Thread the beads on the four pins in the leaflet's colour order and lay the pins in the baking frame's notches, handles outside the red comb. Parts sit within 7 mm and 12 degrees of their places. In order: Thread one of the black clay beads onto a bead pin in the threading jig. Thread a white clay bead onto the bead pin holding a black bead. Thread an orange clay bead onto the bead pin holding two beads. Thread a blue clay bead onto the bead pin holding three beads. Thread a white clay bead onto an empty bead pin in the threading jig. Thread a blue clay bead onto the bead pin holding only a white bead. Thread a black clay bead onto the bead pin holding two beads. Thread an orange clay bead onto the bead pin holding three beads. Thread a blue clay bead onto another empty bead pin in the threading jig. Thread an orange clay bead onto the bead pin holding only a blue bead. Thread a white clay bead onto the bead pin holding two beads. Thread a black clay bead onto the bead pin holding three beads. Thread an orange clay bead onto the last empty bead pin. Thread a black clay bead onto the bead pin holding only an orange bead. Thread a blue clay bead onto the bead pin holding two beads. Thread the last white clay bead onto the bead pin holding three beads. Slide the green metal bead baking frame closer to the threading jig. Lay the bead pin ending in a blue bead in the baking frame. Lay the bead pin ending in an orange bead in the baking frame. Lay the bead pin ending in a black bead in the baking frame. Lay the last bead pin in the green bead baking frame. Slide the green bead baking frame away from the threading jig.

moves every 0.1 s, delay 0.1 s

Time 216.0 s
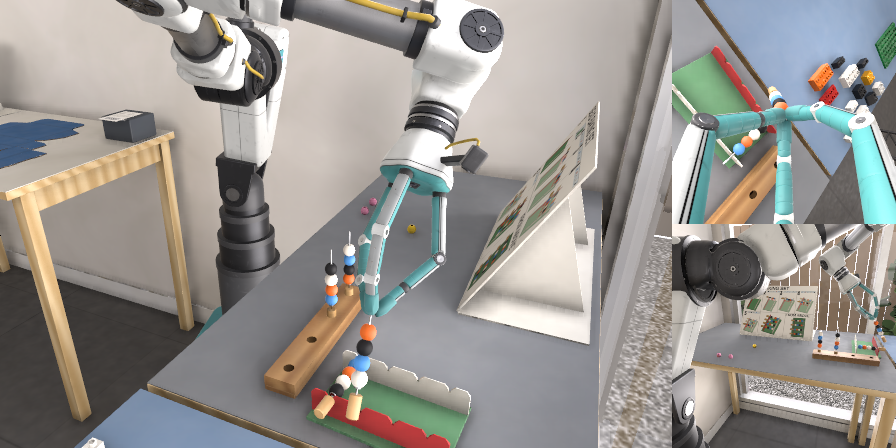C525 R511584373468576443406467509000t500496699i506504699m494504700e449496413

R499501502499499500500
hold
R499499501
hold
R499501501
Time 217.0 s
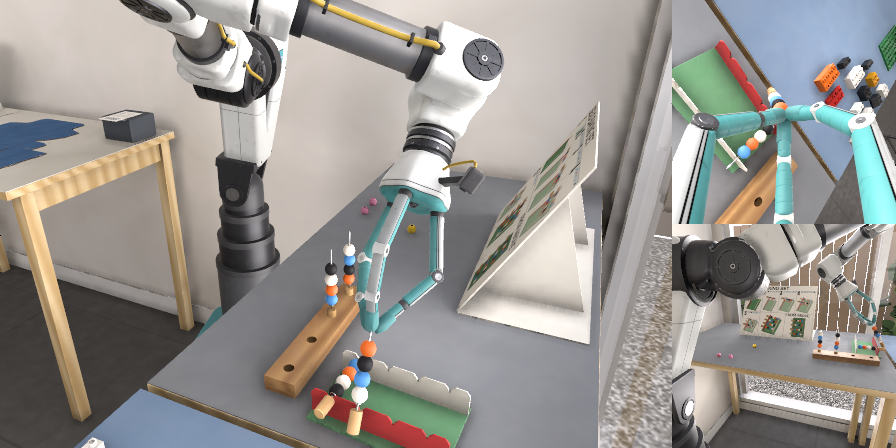C525 R511591374468574441406466509000t500496699i506504699m494504700e452498412

R510522522499500500500
R513522523498500501500
R513524522497500501500
R512526520497500501500
R509526517497500501500
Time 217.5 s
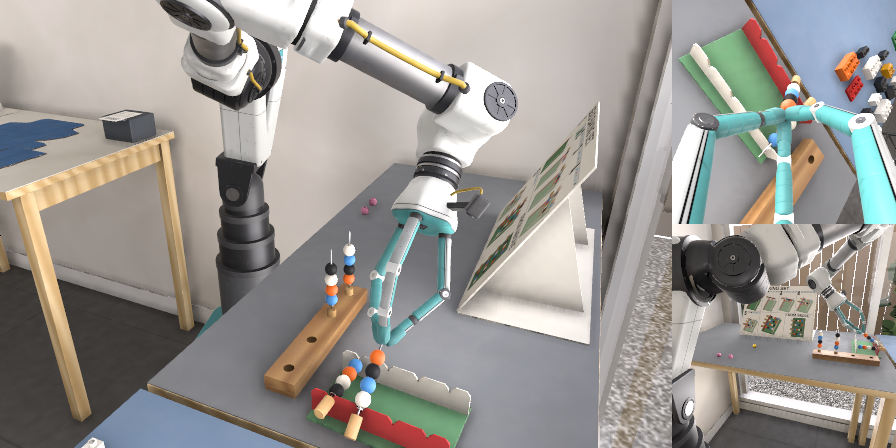C525 R515601382467572439407465510000t500496699i506504699m494504700e463500412

R506524513498500501500
R504520509498500501500
R502516506
R500512505
R500510504
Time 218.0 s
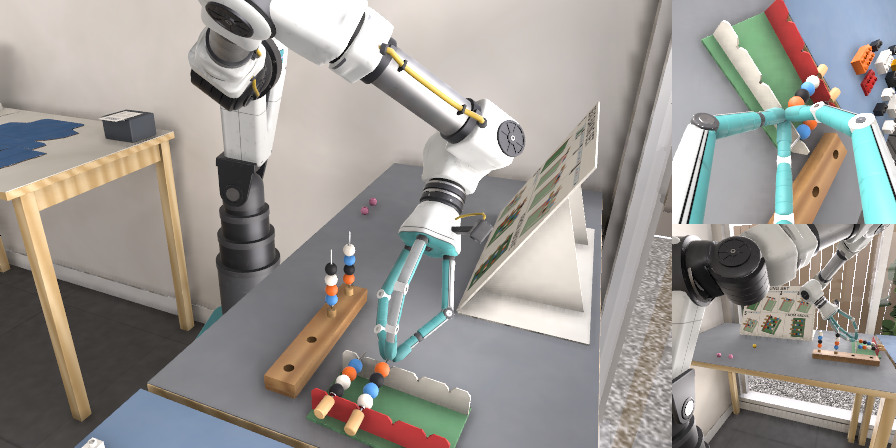C525 R518610386465570437407464511000t500496699i506504699m493504700e476502413

R500507503i496499499m505497497
hold
R499501501500500500500
hold
hold
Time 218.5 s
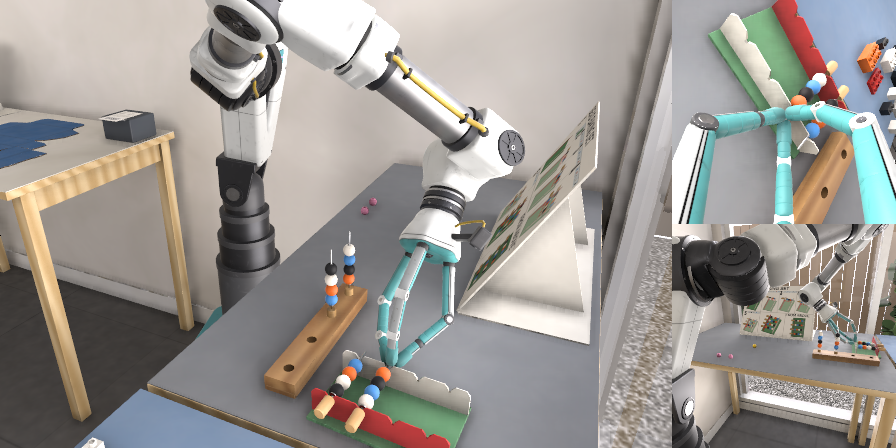C525 R518613387466570437407464511001t500496700i507504699m493504700e478503414

R499499502t500502499i496500499m504498498
R500498504t500501500i499500500m501499500
R501494505t500499500i501500500m499500500
R501488507t500499500i501500500m499501500
R498474508503501498500t500498500i502501500m498501500
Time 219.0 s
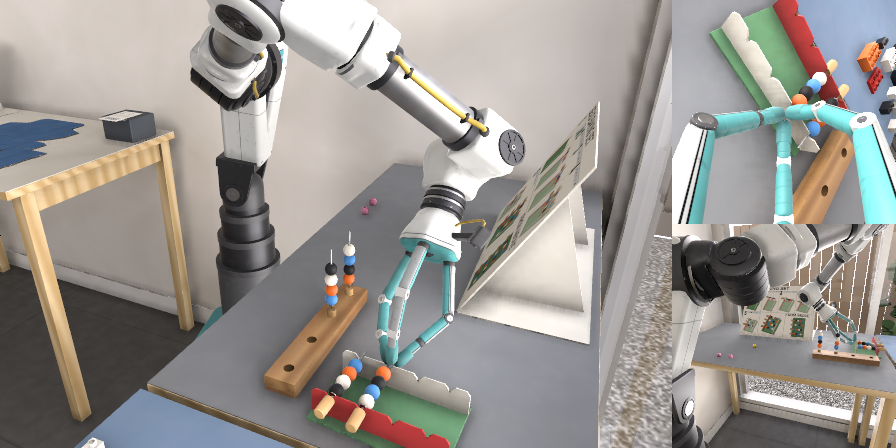C525 R518612388465570437407464511003t500494700i508504699m492504700e478503414

R494463509506502495500t500497500i502502500m497502500
R488456512511505491500t500493500i504503500m496502500e441499488
R483456515514507489500i502501500m498501500e430509485
R481460519517507488500t500497500e429517486
R481464521518507487500e435510494
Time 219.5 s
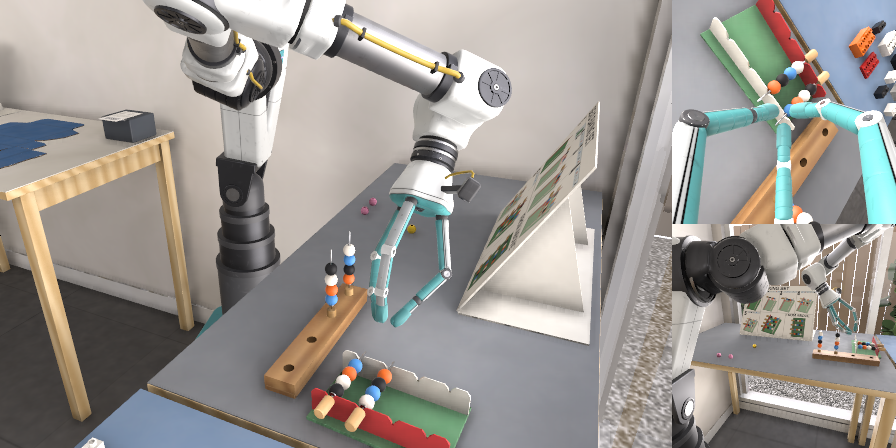C525 R515598393470580449405472512013t500487700i511507699m489506700e461501411

R480467523518507487500e441496504
R478469523518508487500e443491510
R476473525519508487500e441495512
R474477526519508486500
R473482527519508486500
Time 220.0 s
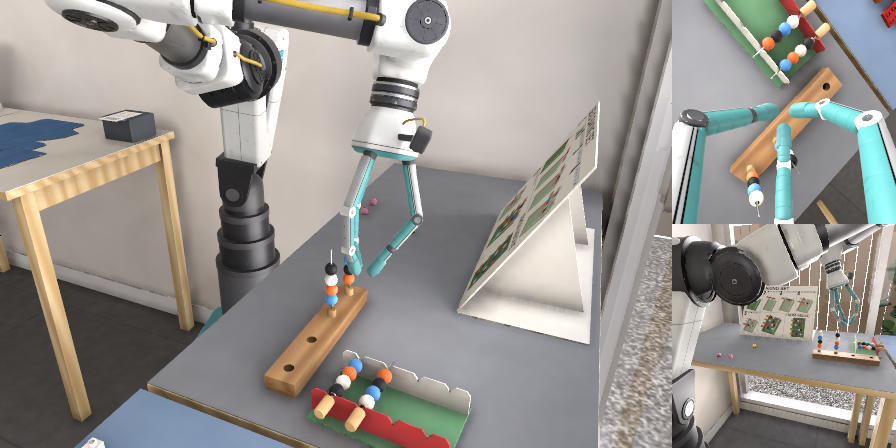C525 R507587404483595474402487517013t500487700i511506699m489506700e434501412

R472486528519508487500
R476490525516507489500
R481494521513505491500
R488497514
hold
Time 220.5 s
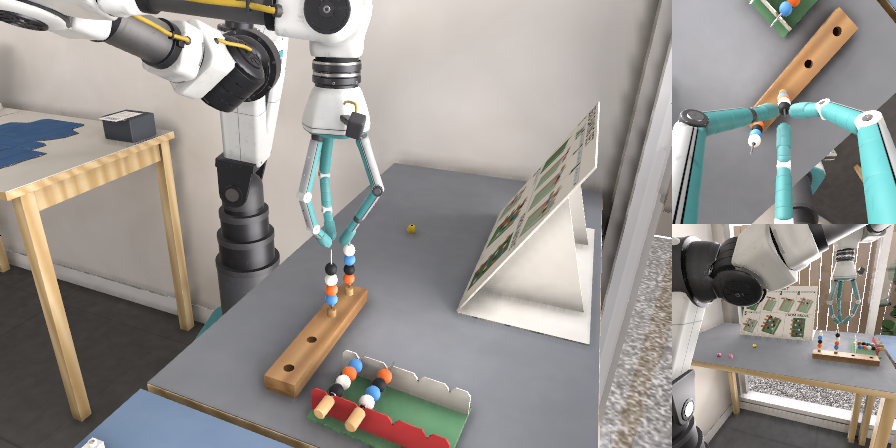C525 R498583415499600498403500525013t500487700i511506699m489506700e411501420

hold
hold
hold
R500502501501500500500
R500506501
R500510501
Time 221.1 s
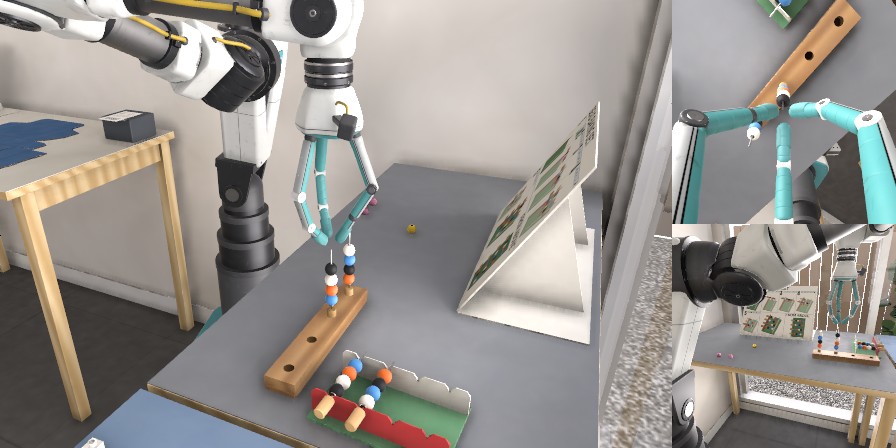C525 R498583416500600500403500525013t500487700i511506699m489506700e409502421

R500513501
R500512501
R500511501
hold
hold
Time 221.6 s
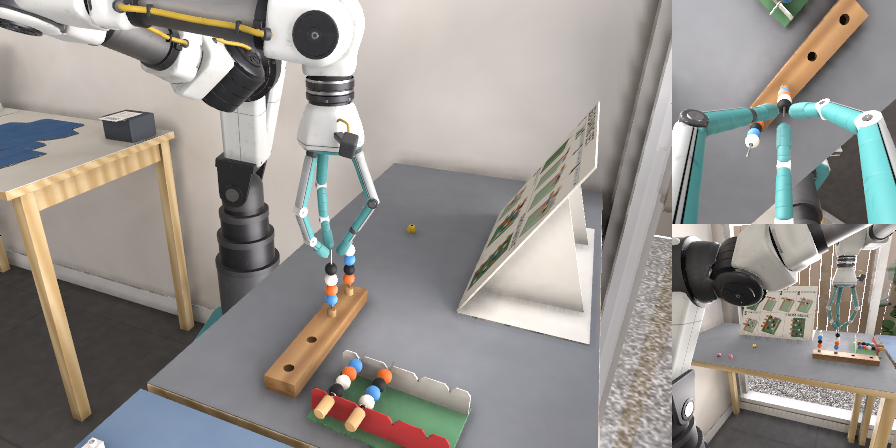C525 R498588416500600501403500525013t500487700i511506699m489506700e409503420

hold
hold
R499499501t500506500i496498500m505497500
hold
Rt500506500i496498500m505497500
Rt500506500i496498500m505497500
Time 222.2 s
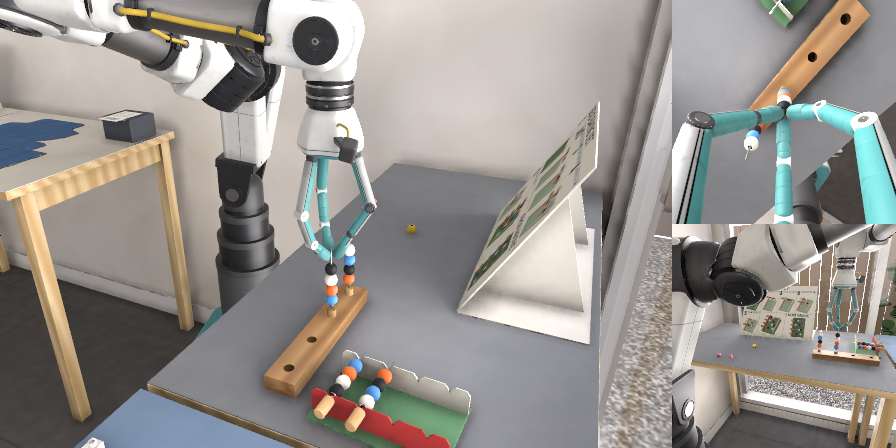C525 R498589416500600501403500525003t500493700i508504699m493504700e409503420

R499497502i496498500
R499496502t500502499i498499499m503498499
R499494502t500503498i496497498m505497497
R500493501
R500493501i496498498m504498498
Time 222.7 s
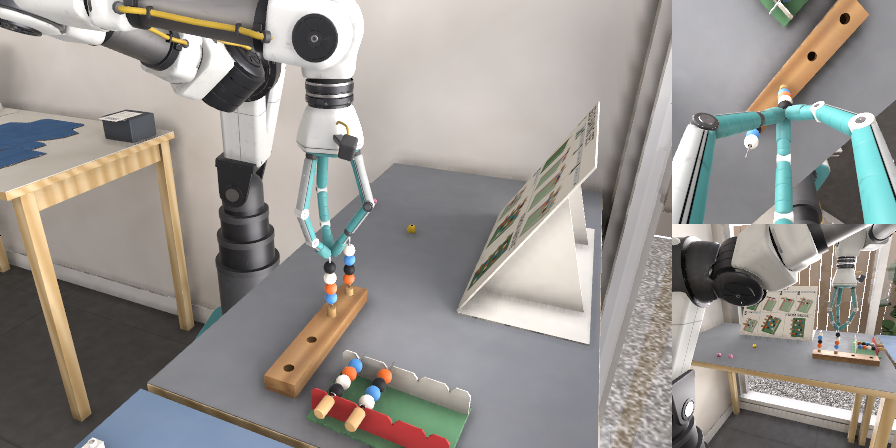C525 R498588416500600501403500525000t500496700i507504700m495502700e409503420

hold
hold
hold
hold
R499493501
R500486500
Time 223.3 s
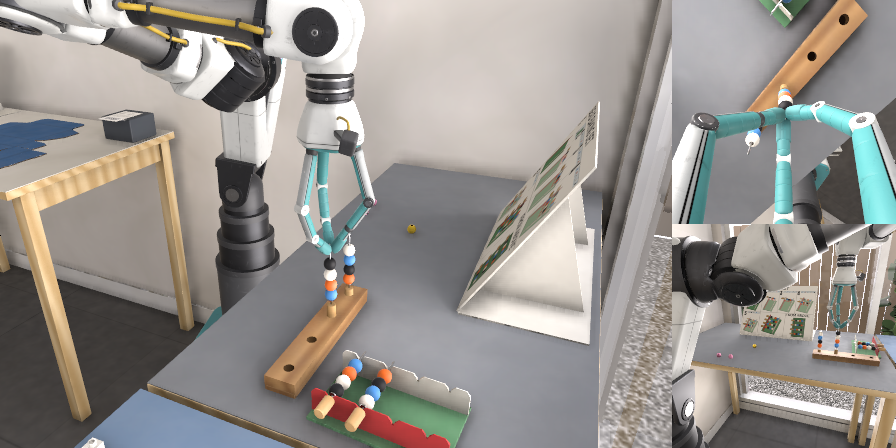C525 R498587416500600501403500525000t500496699i507504699m495502700e409503420

R504479493497499502500m504499499
R509476484494498505500
R516479472489496508500
R521483463486494510500
R524488457484493512500
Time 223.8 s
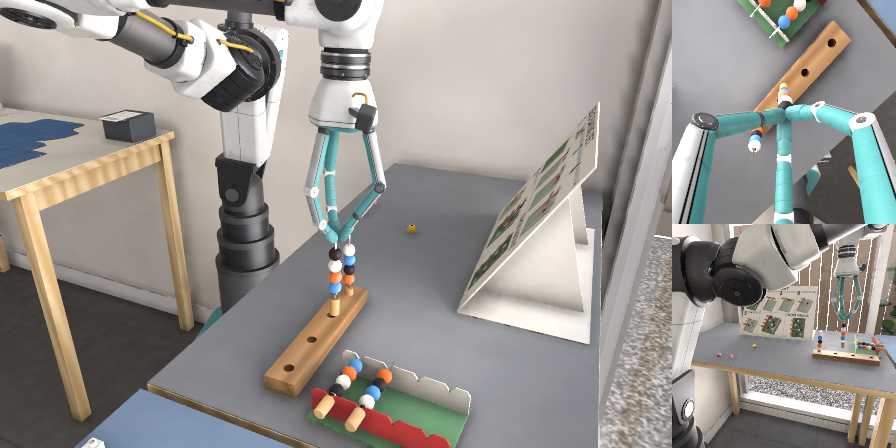C525 R501579409494600493403496522000t500496699i507504699m495503700e414501419

R526492454483492512500
R526496453482492513500
R526499454482492512500
R525502454481492512500
R525506454481492512500
